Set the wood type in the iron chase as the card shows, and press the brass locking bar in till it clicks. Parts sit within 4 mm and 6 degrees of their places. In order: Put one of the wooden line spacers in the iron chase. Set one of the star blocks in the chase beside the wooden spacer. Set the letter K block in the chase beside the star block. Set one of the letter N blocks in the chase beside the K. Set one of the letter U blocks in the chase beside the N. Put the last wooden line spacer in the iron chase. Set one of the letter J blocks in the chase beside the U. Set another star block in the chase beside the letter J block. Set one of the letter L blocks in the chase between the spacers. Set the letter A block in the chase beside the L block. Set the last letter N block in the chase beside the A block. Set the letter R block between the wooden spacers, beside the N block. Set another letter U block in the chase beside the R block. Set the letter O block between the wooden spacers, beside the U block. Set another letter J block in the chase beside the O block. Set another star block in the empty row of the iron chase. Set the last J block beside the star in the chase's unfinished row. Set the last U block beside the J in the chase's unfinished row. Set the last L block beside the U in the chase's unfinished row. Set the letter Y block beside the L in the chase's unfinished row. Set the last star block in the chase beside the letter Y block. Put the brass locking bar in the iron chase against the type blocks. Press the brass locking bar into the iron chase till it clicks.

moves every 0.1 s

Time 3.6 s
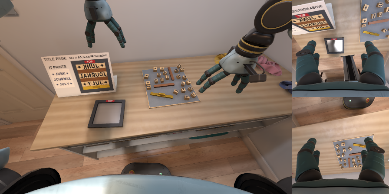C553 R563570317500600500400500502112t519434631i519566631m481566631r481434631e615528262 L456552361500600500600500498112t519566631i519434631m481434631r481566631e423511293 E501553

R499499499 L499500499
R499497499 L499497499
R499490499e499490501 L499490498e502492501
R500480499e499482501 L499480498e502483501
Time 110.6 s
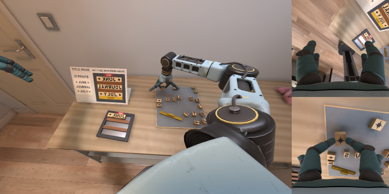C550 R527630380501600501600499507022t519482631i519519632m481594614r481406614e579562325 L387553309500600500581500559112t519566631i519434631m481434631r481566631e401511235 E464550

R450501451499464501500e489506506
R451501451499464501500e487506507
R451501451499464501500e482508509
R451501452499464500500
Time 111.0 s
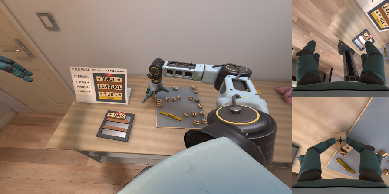C550 R508631362500600501585500552022t519482631i519519632m481594614r481406614e576564327 L387553310500600500581500559112t519566631i519434631m481434631r481566631e401511235 E464550

R451501452499465500500
R451501452499465500500
R452501452500465501500
R453501453500465501500
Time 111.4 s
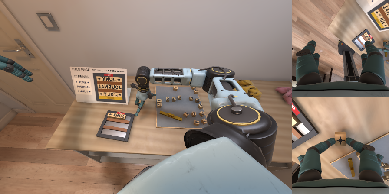C550 R491632346501600500556499583022t519482631i519519632m481594614r481406614e566569331 L387553310500600500581500559112t519566631i519434631m481434631r481566631e401511235 E464550

R456501456500468501500
R462500462500472500500e463509507
R470500470499478500500
R479500479500484500500
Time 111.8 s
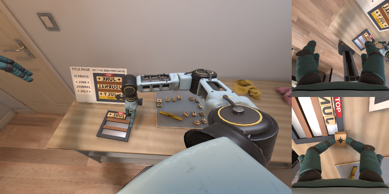C550 R479632334500600501527499596022t519482631i519519632m481594614r481406614e554573333 L387553310500600500581500559112t519566631i519434631m481434631r481566631e401511235 E464550

R488500488
R495499494500496501500
hold
hold
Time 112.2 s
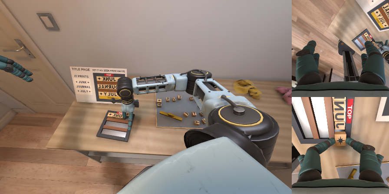C550 R474632330500600500516500599022t519482631i519519632m481594614r481406614e551574333 L387553310500600500581500559112t519566631i519434631m481434631r481566631e401511235 E464550

R501500499
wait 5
R501500500
hold
hold
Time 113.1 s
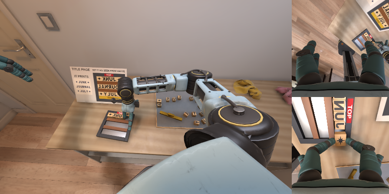C550 R475632330500600500516500599022t519482631i519519632m481594614r481406614e551574333 L387553310500600500581500559112t519566631i519434631m481434631r481566631e401511235 E464550

hold
R500504498500501500500
R500509498
R500512497
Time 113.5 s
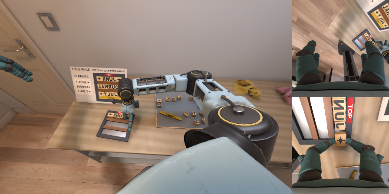C550 R475633330500600500517500599022t519482631i519519632m481594614r481406614e551574333 L387553310500600500581500559112t519566631i519434631m481434631r481566631e401511235 E464550

R500511498
R498507499
R497504500
R498504500
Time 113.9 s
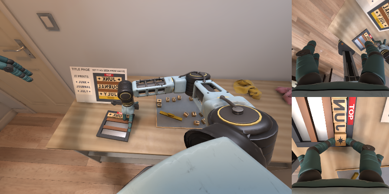C550 R474637330500600500517500599022t519482631i519519632m481594614r481406614e550576333 L387553310500600500581500559112t519566631i519434631m481434631r481566631e401511235 E464550

R499505499
R501507499
R501507499
R501505499
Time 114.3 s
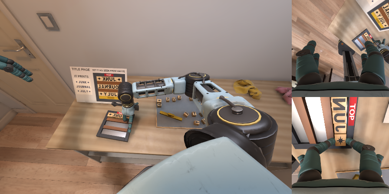C550 R474639330500600500517500599022t519482631i519519632m481594614r481406614e550576332 L387553310500600500581500559112t519566631i519434631m481434631r481566631e401511235 E464550

hold
hold
hold
Rt500493500i500506500
Rt500488500i500507500
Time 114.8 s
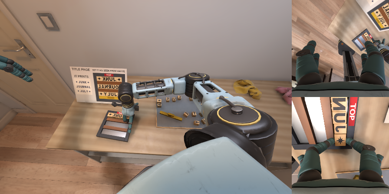C550 R474640329500600500517500599027t519478631i519521632m481594614r481406614e550577332 L387553310500600500581500559112t519566631i519434631m481434631r481566631e401511235 E464550

Rt500488499i500507500
Rt500495500
Rt500503501i500500499
Rt500505501
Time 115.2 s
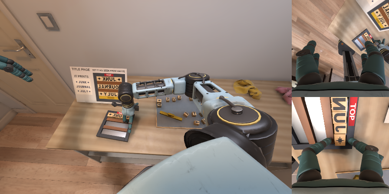C550 R474640329500600500517500599037t519472631i519526631m481594614r481406614e550577332 L387553310500600500581500559112t519566631i519434631m481434631r481566631e401511235 E464550

Rt500505500i500498500
Ri500499500
Ri500499500
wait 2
R501490499
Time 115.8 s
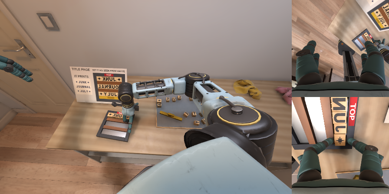C550 R474640329500600500517500599032t519476631i519524631m481594614r481406614e550577332 L387553310500600500581500559112t519566631i519434631m481434631r481566631e401511235 E464550

R504481501
R518477508
R535481516500499500500
R550489523500498500500
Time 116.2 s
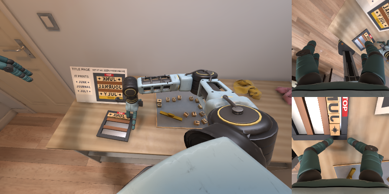C550 R479633332500600500517500599032t519476631i519524631m481594614r481406614e556573333 L387553310500600500581500559112t519566631i519434631m481434631r481566631e402511235 E464550

R559495526
R563499528500498499500
R563500528500498499500
R563500528500497499500
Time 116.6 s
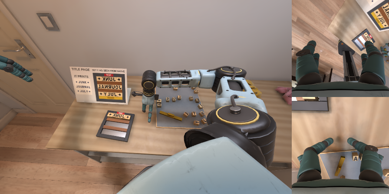C550 R499632342499600500514500599032t519476631i519524631m481594614r481406614e574566328 L387553310500600500581500559112t519566631i519434631m481434631r481566631e401511235 E464550

R563500528
R563500529500498499500
R563500529500498499500
R563500528500497500500
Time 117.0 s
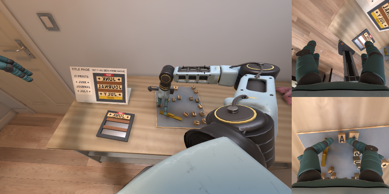C550 R524633353500600500511500599032t519476631i519524631m481594614r481406614e588557319 L387553310500600500581500559112t519566631i519434631m481434631r481566631e401511235 E464550

R563500528
R563499528501498500500
R562499528501498499500
R558499526501498499500
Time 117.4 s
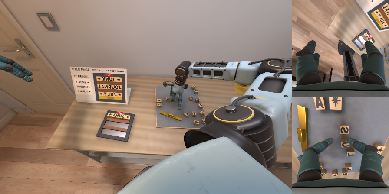C550 R543633362499600500508500600032t519476631i519524631m481594614r481406614e595549312 L387553310500600500581500559112t519566631i519434631m481434631r481566631e401511235 E464550

R551500523500498499500
R540500517500498499500
R528499512
R516499506
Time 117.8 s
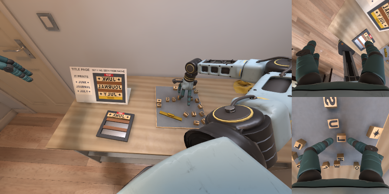C550 R559633370500600499506501600032t519476631i519524631m481594614r481406614e596547310 L386553310500600500581500559112t519566631i519434631m481434631r481566631e401511235 E464550

hold
hold
R500499499
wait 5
R499499498
hold
hold
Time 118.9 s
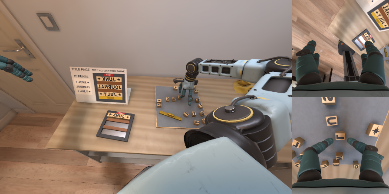C550 R560633370500600500506500600032t519476631i519524631m481594614r481406614e596547310 L386553310500600500581500559112t519566631i519434631m481434631r481566631e401511235 E464550

hold
R499506499500499500500
R499514498
R499517498
R500516498
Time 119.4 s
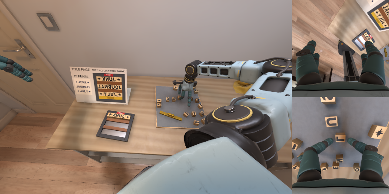C550 R560637370500600499505501600032t519476631i519524631m481594614r481406614e596548311 L386553310500600500581500559112t519566631i519434631m481434631r481566631e401511235 E464550

hold
R500504499
hold
hold
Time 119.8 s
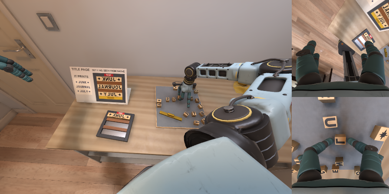C550 R560640370500600500505500600032t519476631i519524631m481594614r481406614e595549312 L386553310500600500581500559112t519566631i519434631m481434631r481566631e401511235 E464550

hold
Rt500506500i500494500
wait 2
Rt500502500i500497500
Rt500503500i500495499
Rt500504500i500493499
Rt500505499i500491498
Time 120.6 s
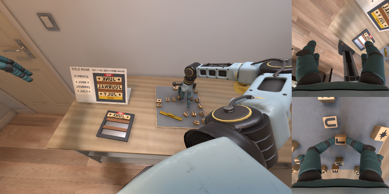C550 R560639370500600500505500600022t519481632i519519632m481594614r481406614e595549312 L386553310500600500581500559112t519566631i519434631m481434631r481566631e401512235 E464550

Ri500490498
Rt500505498i500489497
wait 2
R500490498
R498480497
R486473493
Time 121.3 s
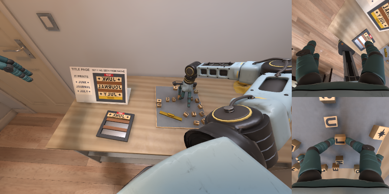C550 R560637370500600500505500600022t519481631i519519632m481594614r481406614e596548311 L386553310500600500581500559112t519566631i519434631m481434631r481566631e401511235 E464550

R472473487
R456481481500501500500
R446491477
R440498474500502500500
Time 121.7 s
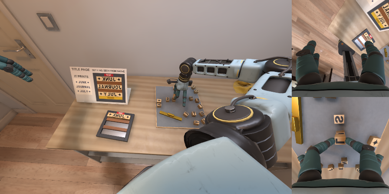C550 R547630365500600500506500600022t519481631i519519632m481594614r481406614e595548312 L386553310500600500581500559112t519566631i519434631m481434631r481566631e401512235 E464550

R438500473
R437500473500502501500
R437500473500502501500e475523524
R438500473e470522525
